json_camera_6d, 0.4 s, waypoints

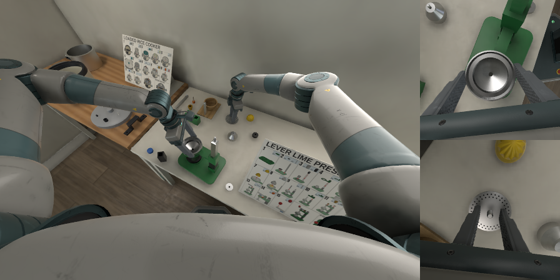R 144 -145 903, 0 53 85, 15 84 -53, 38. L -81 24 645, 32 53 79, -5 84 -54, 94. Base. Camera 704, 0 -53 -85
{"right": {"position": [0.144, -0.145, 0.903], "rotation": [0.988, -0.129, 0.083, 0.154, 0.837, -0.526], "gripper": 0.038}, "left": {"position": [-0.081, 0.024, 0.645], "rotation": [0.948, -0.132, -0.290, -0.049, 0.840, -0.541], "gripper": 0.094}, "base": [0.000, 0.000, 0.000]}

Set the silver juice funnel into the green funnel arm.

{"right": {"position": [0.144, -0.145, 0.903], "rotation": [0.988, -0.129, 0.083, 0.154, 0.837, -0.525], "gripper": 0.038}, "left": {"position": [-0.082, 0.027, 0.650], "rotation": [0.948, -0.131, -0.290, -0.049, 0.840, -0.541], "gripper": 0.089}, "base": [0.000, 0.000, 0.000]}
